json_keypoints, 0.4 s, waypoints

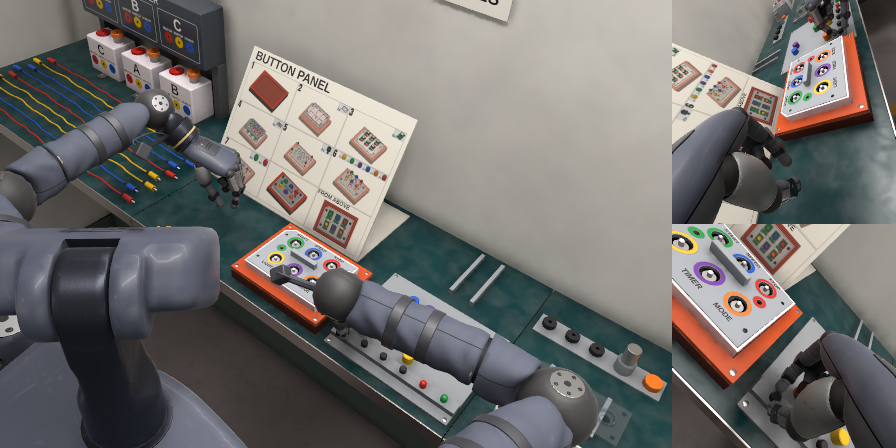R 491 -8 884, 0 0 -100, 99 12 0, 4, tips 15 32 123, 16 58 124, 6 44 72, -10 41 64, -21 39 58. L 595 330 932, 5 -17 -98, -28 94 -17, 5, tips 15 -33 125, 16 -60 125, 6 -44 74, -10 -40 66, -22 -39 59. Camera -136 -293 1724, 67 34 -66, 51 -86 6
{"right": {"points": [491.4, -8.3, 1003.7, 479.4, -9.6, 883.7, 503.1, -6.7, 883.7], "thumb": [15.0, 31.9, 123.4], "index": [16.1, 57.8, 124.1], "middle": [6.2, 43.9, 72.4], "ring": [-9.7, 40.6, 64.1], "little": [-21.5, 39.1, 58.0]}, "left": {"points": [589.5, 350.0, 1050.1, 591.7, 341.5, 929.8, 598.5, 318.3, 934.0], "thumb": [15.0, -32.5, 124.6], "index": [15.6, -60.5, 125.0], "middle": [5.9, -43.6, 74.0], "ring": [-9.8, -40.2, 66.0], "little": [-21.6, -39.2, 59.5]}}

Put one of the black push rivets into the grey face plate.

{"right": {"points": [490.6, -8.9, 998.4, 480.9, -9.8, 878.4, 500.8, -7.5, 878.4], "thumb": [15.1, 38.0, 123.5], "index": [16.0, 55.1, 124.4], "middle": [6.2, 43.6, 72.2], "ring": [-9.7, 40.0, 63.9], "little": [-21.0, 39.0, 57.7]}, "left": {"points": [589.4, 350.1, 1050.1, 591.5, 341.6, 929.7, 598.4, 318.3, 934.0], "thumb": [14.4, -31.9, 124.2], "index": [15.2, -61.2, 125.1], "middle": [5.8, -43.4, 73.9], "ring": [-9.9, -40.2, 66.0], "little": [-21.4, -39.2, 59.5]}}
